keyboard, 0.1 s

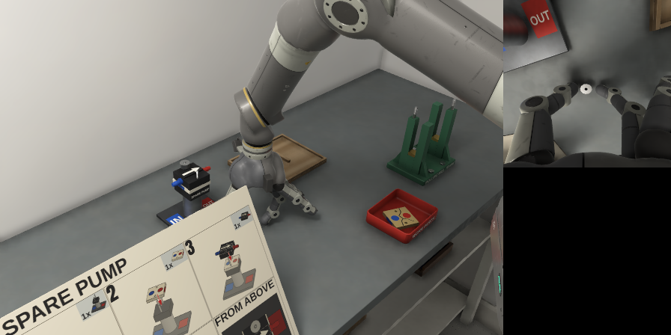R 26 777 917, 0 100 0, 92 0 40, 31, tips 0 -29 176, 30 123 158, 0 26 178, -30 124 157. Base. Camera 803, 2 57 82, 100 -3 0

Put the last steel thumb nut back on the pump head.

> x1 thumb 0 2 0 middle 0 -2 0
